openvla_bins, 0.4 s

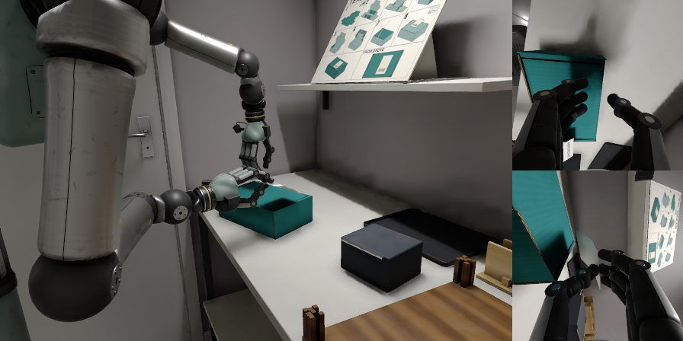R 17 33 854, 84 -20 51, -7 -96 -26, 0, tips 0 -7 142, 23 10 147, 0 7 145, -23 10 147. L 13 -14 1070, 10 94 32, 72 -29 63, 29, tips 0 24 145, 23 -23 147, 0 -23 147, -23 -23 147. Base. Camera 1186, -6 -96 -26

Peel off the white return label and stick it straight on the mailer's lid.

111 121 187 128 122 127 0 128 128 128 128 128 128 128 128 128 128 128 128 128 128 128 128 128 128 59 128 128 128 128 128 128 128 128 128 128 128 128 128 128 128
